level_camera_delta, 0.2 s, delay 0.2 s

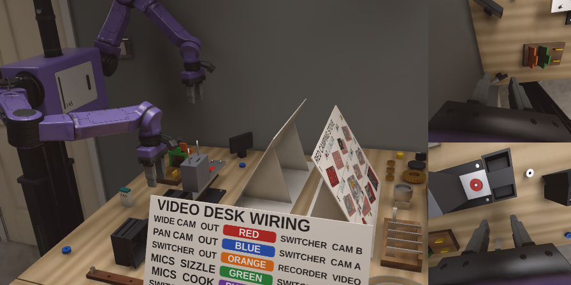R -229 611 1242, 1 100 -1, -42 0 -91, 44. L -115 503 1743, 0 100 0, -63 0 -77, 39. Base. Camera 755, -3 37 93, 100 8 0

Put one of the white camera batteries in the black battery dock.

R414514564500508501500 L500500500 B500500500
